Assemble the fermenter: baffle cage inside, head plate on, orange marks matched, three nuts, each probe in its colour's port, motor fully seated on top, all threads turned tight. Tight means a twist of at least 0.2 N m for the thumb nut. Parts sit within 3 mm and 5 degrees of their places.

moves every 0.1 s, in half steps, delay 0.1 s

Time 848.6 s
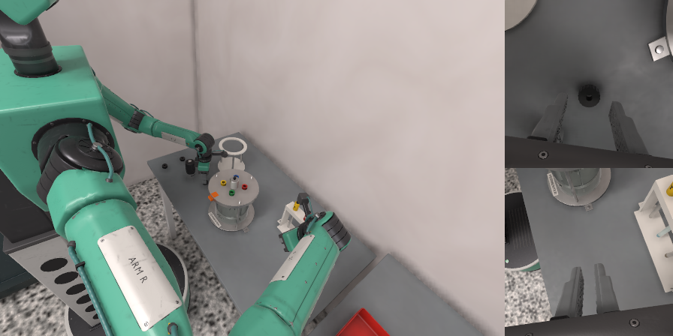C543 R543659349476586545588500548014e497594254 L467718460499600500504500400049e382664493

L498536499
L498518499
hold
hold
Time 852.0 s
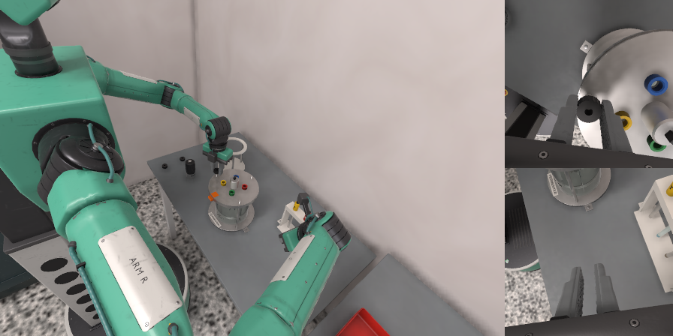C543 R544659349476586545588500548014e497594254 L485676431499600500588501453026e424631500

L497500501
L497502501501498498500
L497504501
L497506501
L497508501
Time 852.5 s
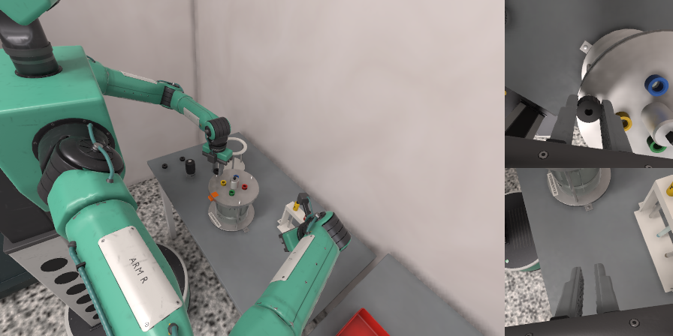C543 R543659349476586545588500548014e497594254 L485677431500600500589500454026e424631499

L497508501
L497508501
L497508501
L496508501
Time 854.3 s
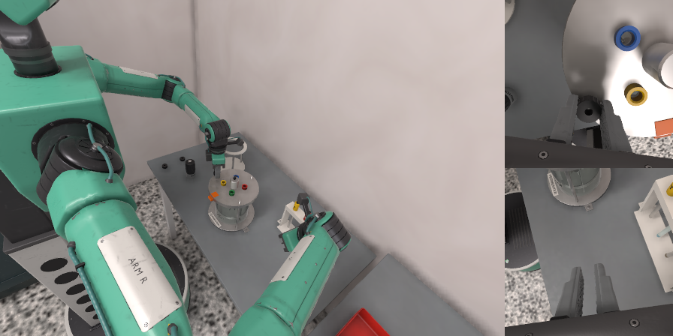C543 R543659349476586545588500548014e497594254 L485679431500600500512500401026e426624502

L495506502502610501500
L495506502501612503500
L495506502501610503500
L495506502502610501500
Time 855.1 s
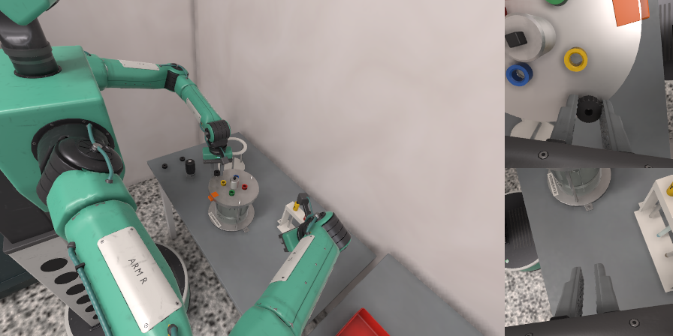C543 R543659349476586545588500548014e497594254 L485679431500600500401500488026e430612504

L496506505502612501500
L496506505502612501500
L496506505502610501500
L496506505502610501500
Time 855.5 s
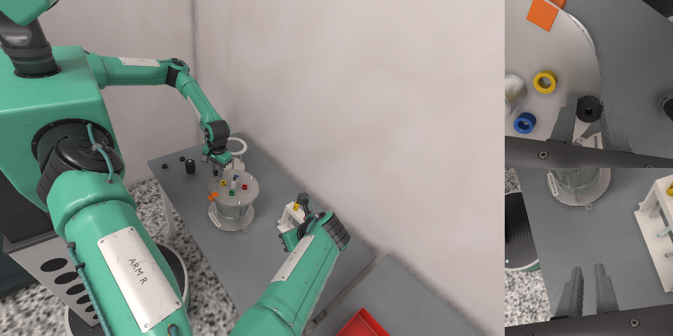C543 R543659349476586545588500548014e497594254 L485679431500600500428500569026e432606504

L496506505502610501500
L496506505502612501500
L496506505502612501500
L496506505502610501500
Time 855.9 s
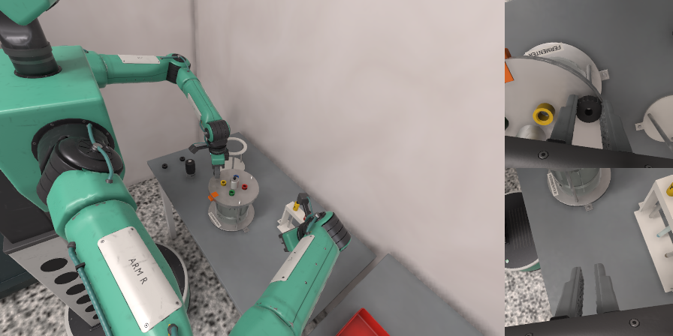C543 R543659349476586545588500548014e497594254 L485679431500600500488500599026e433602504

L496506505502604501500
L496506505502576501500
L497506503502542501510
L497506503502518501500
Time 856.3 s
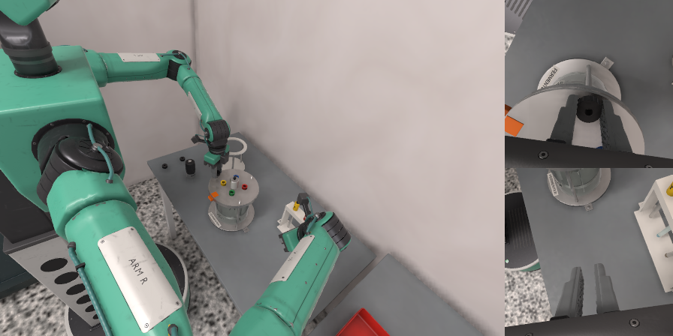C543 R543659349476586545588500548014e497594254 L485679431500600500550500587026e434598504

hold
hold
L498498499501492498500
L496498499501454498500
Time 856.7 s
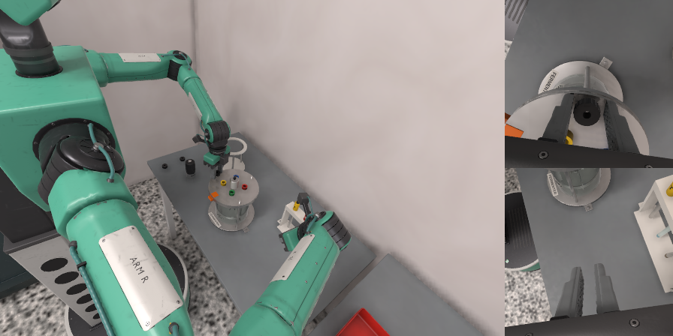C543 R544659349476586545588500548014e497594254 L485680432500600500552500586036e434599504

L497498501500410500500
L497498501500388500500
L497498501501384498500
L497498501501384498500
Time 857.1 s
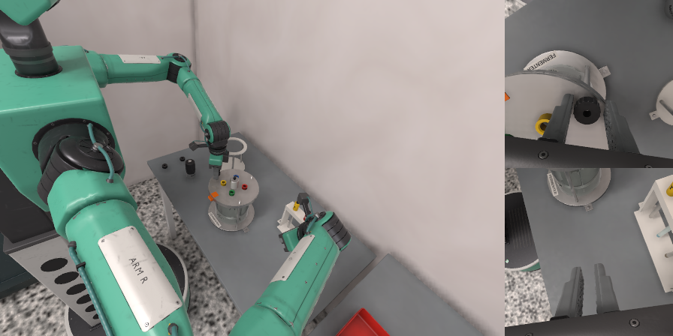C543 R543659349476586545588500548014e497594254 L485680431500600501493499600036e433601504

L497498501501382498500
L497498501501382498500
L496500499498384499500
L498500499498384499500
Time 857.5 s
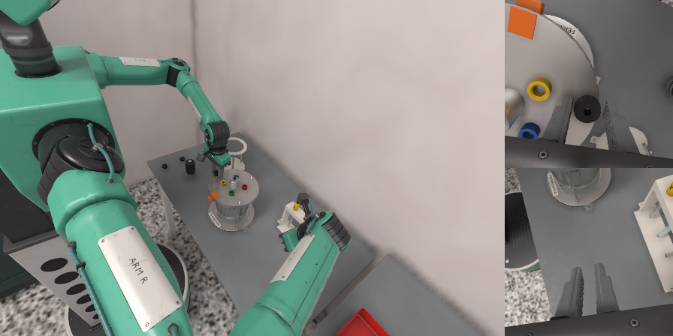C543 R543659349476586545588500548014e497594254 L485680431500600501421499561036e432606504

L497498501501384498500
L497498501501382498500
L498498499501382498500
L498498499501384498500e495522496
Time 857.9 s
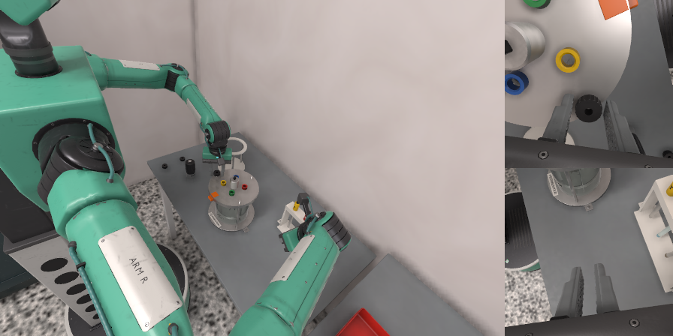C543 R543659349476586545588500548014e497594254 L485680432499600500402499483036e430612504

L498498499501382498500
L498498499499382497500
L497498501498382499500
L496498501500384500500
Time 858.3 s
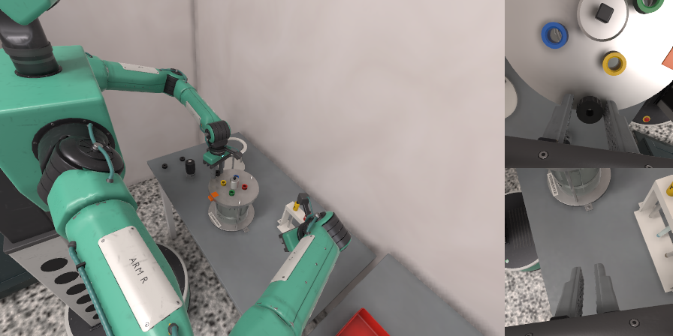C543 R544659349476586545588500548014e497594254 L485680431500600500447500415036e428617503

L496500499500382500500
L498498499501386498500
L498498499501384498500
L497498501501382498500
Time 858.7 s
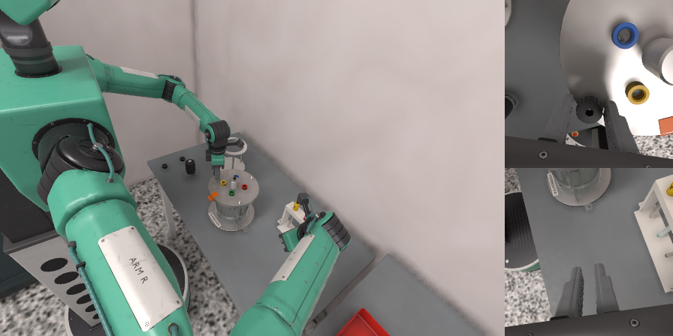C543 R544659349476586545588500548014e497594254 L485680431500600500528500404036e426624502

L498500499500384500500
L497498501500384500500
L498498499501384498500
L498498499501384498500
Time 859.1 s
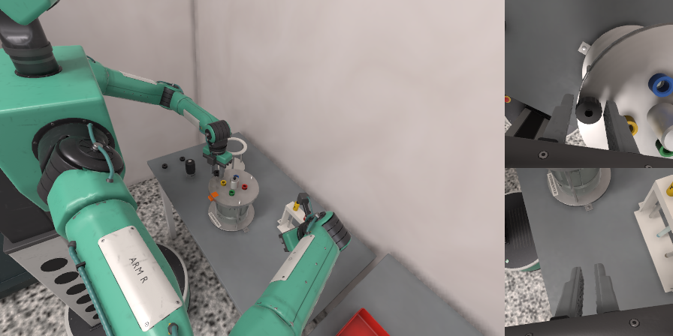C543 R543659349476586545588500548014e497594254 L485680432500600500590500456036e423632499

L498498499500390500484
L497498501500420500500e494522487
L497500501500460500500
L499500502501486498500
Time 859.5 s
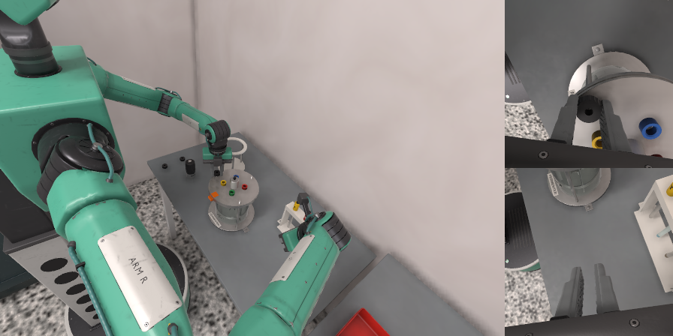C543 R543659349476586545588500548014e497594254 L485680431500600500598500520025e421639496

hold
L499500502500500500492
L499500502500500500500
L499500502501500498504
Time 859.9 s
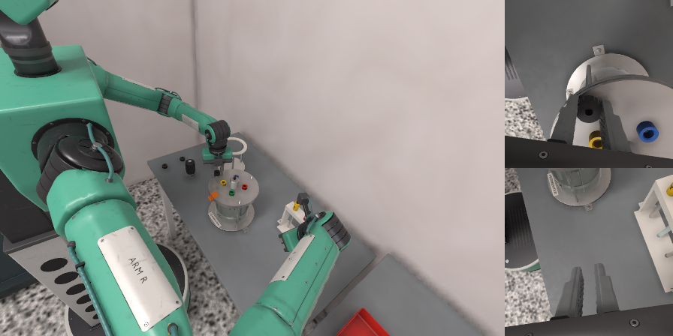C543 R543659349476586545588500548014e497594254 L485680431500600500597500524024e421639496

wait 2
L499500502500548500500
L499500502500594500500
L499500502500616500500
L499500502500616500500
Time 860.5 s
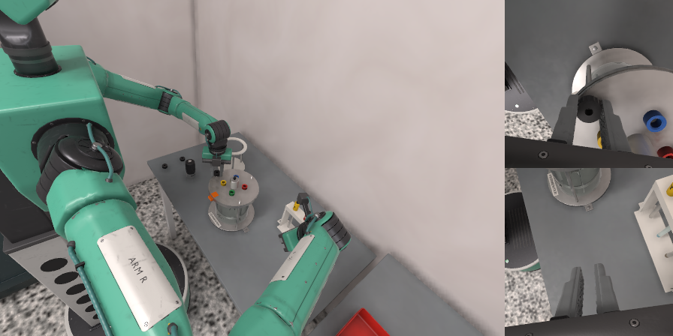C543 R543659349476586545588500548014e497594254 L485680431500600500599500483025e423634498

L497500503500618500500
L497500503502618501500
L497500503502620501500
L497500503502618501500
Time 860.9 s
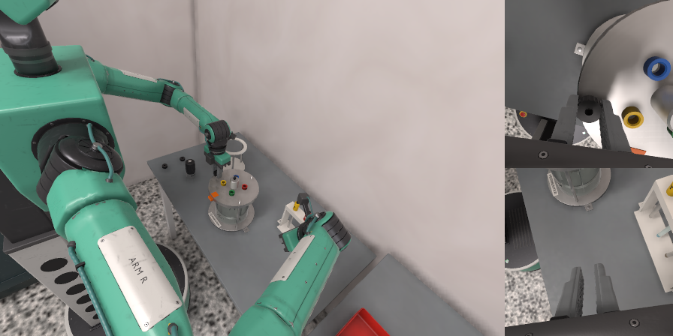C543 R544659349476586545588500548014e497594254 L485680431500600500563500422025e424628501

L497500503502616501500
L497500503502618501500
L497500503502618501500
L497500503502618501500
